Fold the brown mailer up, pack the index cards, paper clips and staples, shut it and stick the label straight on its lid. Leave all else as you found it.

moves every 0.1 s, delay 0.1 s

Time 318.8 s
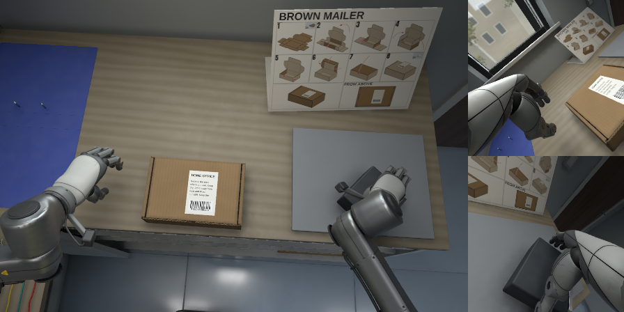C571 R589739307500600500572500569104t506471624i525630623m507631623r489632619e592694202 L430705308507598520468521408045t514480634i525419635m506418636r489418631e336662241

hold
R499499499500499500500
hold
hold
L500500499
hold
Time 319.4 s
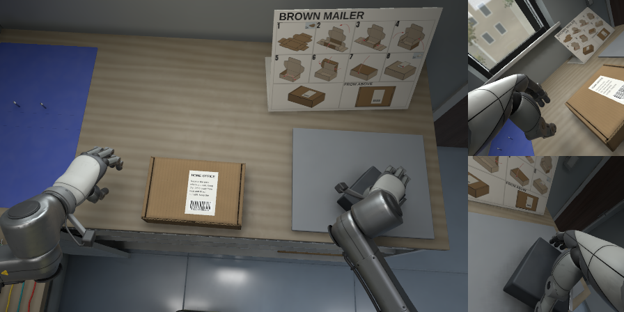C571 R589739307500600500572500570104t506471624i525630623m507631623r489632619e593694202 L430705308507598520468521408045t514480634i525419635m506418636r489418631e336662241

L500499499
hold
Rt500502501i500499501m500498501r500498501 L500499499
Rt501506502i500495504m500495504r500495504
Rt501510503i500492506m500492506r500492506
Rt501511504i500490507m500490507r500490507
Rt501511505i500489507m500489507r500489507
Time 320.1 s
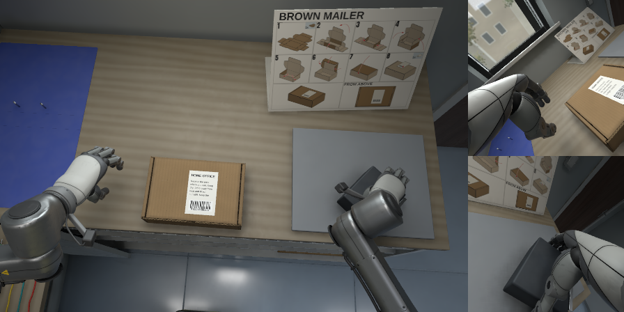C571 R589739307500600500572500570104t508479627i525624628m507625628r489625624e593694202 L431706309507598519468521408045t514480634i525419635m506418636r489418631e336662241

Rt501510505i500489506m500489506r500489506
Rt500502502i500499500m500498502r500495503
Rt499506501i500490503m500498499r500499500
Rt499522504i499484504m500495499r500497501
Rt500533504i499478505m500490500r500494501
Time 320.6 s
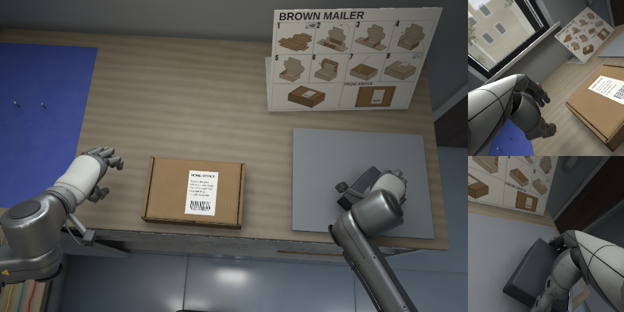C571 R589738307500600500572500570104t508483630i525620631m507618633r489618629e593694202 L431706309507598519468521408045t514480634i525419635m506418636r489418631e336662241

R499500498t499531504i499479505m500490501
R499498498t500533503i499476507m500486503
R499496498500499501500t500533503
R500496498500492501500t500532503
R501497498499485500500t499532503i499473507
R501497498499480500500t499532503r501495501
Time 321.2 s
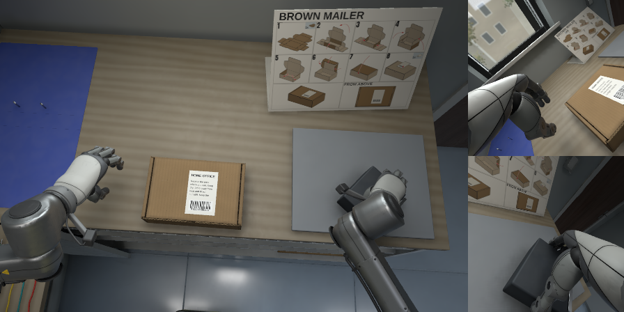C571 R589738307500600501569499572104t509487631i524620631m506617633r488617629e594694201 L431706309507598519468521408045t514480634i525419635m506418636r489418631e336662241

R501497499499479501500t499532503
R502497498499478501500t499532503
R501497498500478500500t498531502
R500497499500478500500t498531502
R501497499499478501500t498531502i501471507
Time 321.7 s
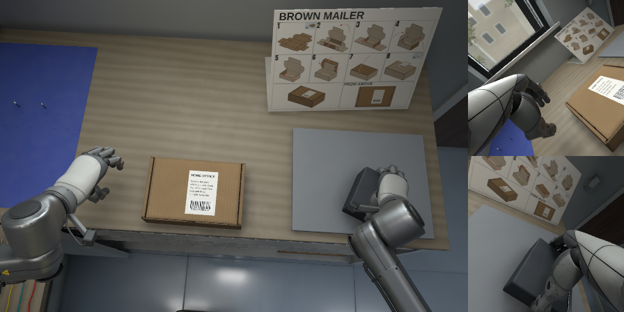C571 R590738306500600500544500590104t509487631i523621631m506618633r488618629e600687196 L431705309507598520468521408045t514480634i525419635m506418636r489418631e336662241

R502497498499478501500t498531502
R501497498500478500500t497531502
R500497498500479500500t497531502
R501497498499479500500t497531502
R502497498499478500500t497531502
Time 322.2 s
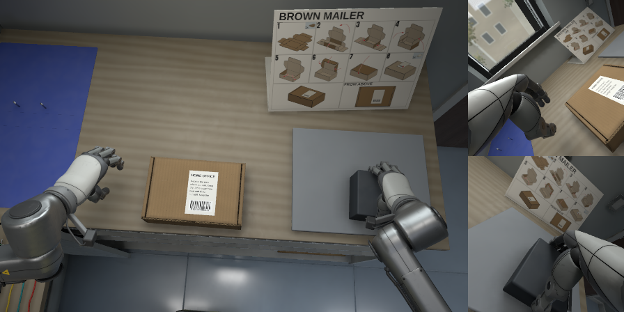C571 R591738306500600500507500600104t509488631i524621631m506618633r488618629e607678194 L431705309507598520468521408045t514480634i525419635m506418636r489418631e336662241

R501497498500478500500t496531502
R500497498500478500500t496531502
R501497498499478500500t496531501
R501497498499478500500t496531501
R501497498500478500500t495530501
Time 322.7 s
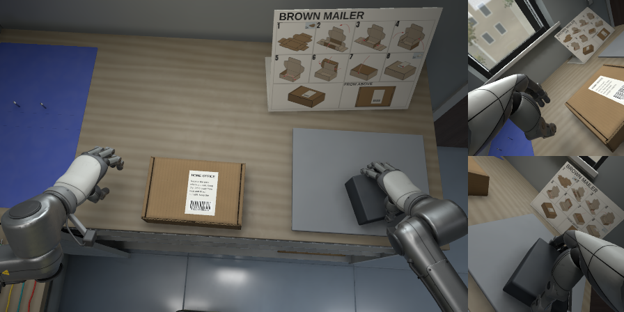C571 R592738306500600500471500596104t509488631i524621631m506618633r488618629e611667197 L431705308507598520468521408045t514480634i525419635m506418636r489418631e336662241

R501497498500478499500t495530501
R501497498499478499500t495530501
R501497498499478500500t495530501r501493502
R500497498500478500500t494530501
R500497498500478499500t494530501
